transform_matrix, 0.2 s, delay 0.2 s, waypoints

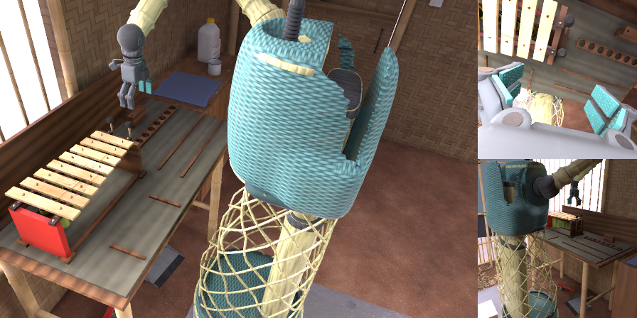R 558 -19 363, 0 -1 -100, -4 -100 1, 112. Base. Camera -58 1007 1084, 16 -75 -64, -95 -28 10
matrix: 0.999 -0.045 -0.001 0.558 -0.045 -0.999 -0.007 -0.019 0.000 0.007 -1.000 0.363; gripper: 0.112
base: 0.000 0.000 0.000

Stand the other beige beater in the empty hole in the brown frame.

done
